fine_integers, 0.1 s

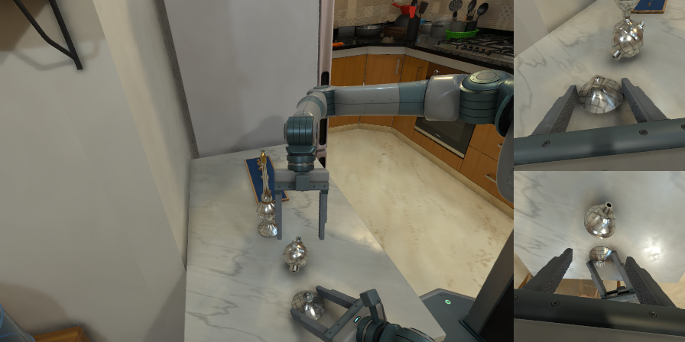R 586 -238 134, 20 35 -92, -92 38 -5, 94. L 620 -128 17, 29 -84 -46, -95 -32 0, 78. Base. Camera 823 232 667, -24 -81 -54, -94 34 -9
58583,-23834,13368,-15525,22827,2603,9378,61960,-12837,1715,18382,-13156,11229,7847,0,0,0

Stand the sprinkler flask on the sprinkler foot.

58445,-25622,12598,-13118,23224,3156,9378,61963,-12848,1711,18381,-13167,11256,6842,0,-9,1
